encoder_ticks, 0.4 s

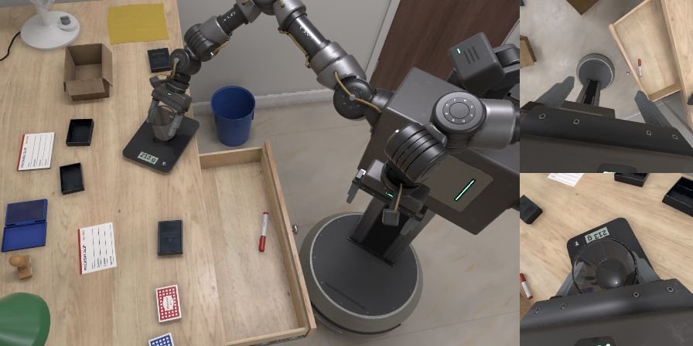R joints 48 118 -85 97 -11 22 88, 311 -751 224, 67 0 -74, 0 -100 0, 77. L joints 160 -10 -118 87 -42 70 -158, 380 -70 524, 0 0 -100, 0 -100 0, 110. Torso joints 694. Camera 861 -81 1276, -47 -26 -84, -56 83 5
2594,3393,1078,3147,1927,2295,3052,77,3864,1932,711,3039,1573,2840,253,110,694

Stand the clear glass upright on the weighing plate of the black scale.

2589,3393,1084,3149,1921,2292,3052,110,3864,1932,711,3039,1573,2840,253,110,694
